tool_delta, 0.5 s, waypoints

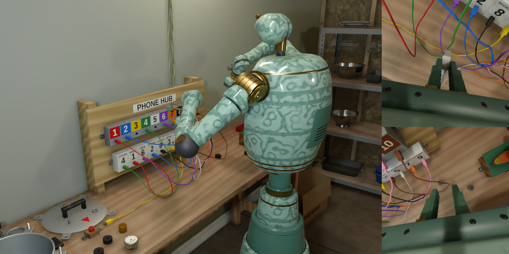R 204 457 1875, -23 92 32, 82 0 58, 26. L -67 567 1519, -32 94 13, 41 1 91, 14. Base. Camera 818, -1 32 95, 100 2 0

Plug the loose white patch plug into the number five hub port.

R500500500500500500500 L610578510486522527486 B500500500
